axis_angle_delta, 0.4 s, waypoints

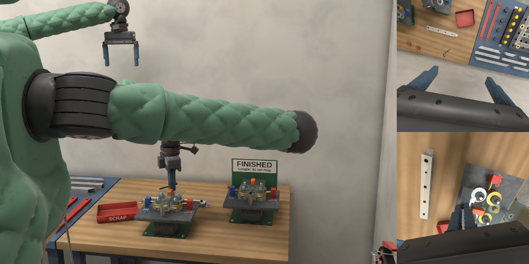R 660 -264 129, 0 0 -100, -89 -45 0, 8. L 900 -16 539, 0 0 -100, 0 100 0, 110. Base. Camera -766 -656 718, 95 19 -26, 19 -98 -3

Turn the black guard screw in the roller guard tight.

right position: 0.1 0.0 -0.1; rotation: 0.00 0.00 -1.00 52.8; gripper: 0.0
left position: 0.0 -0.1 0.0
base: 0.0 0.0 0.0
